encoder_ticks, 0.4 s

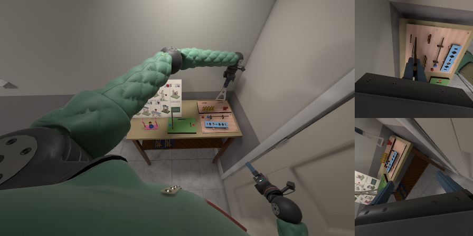R joints -38 28 3 137 27 -41 40, 456 -299 115, 77 29 -57, -12 -81 -58, 110. L joints 84 8 -101 49 93 -77 -32, 1009 -17 229, 1 0 -100, -96 -29 -1, 6. Torso joints 872. Base. Head 23 52. Camera 131 25 819, 56 25 -79, 39 -92 -1
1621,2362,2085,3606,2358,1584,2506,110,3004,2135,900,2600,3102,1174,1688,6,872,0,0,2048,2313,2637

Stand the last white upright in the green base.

1621,2364,2087,3607,2361,1583,2506,110,3039,2249,893,2825,3095,1168,1593,0,871,0,0,2048,2311,2636
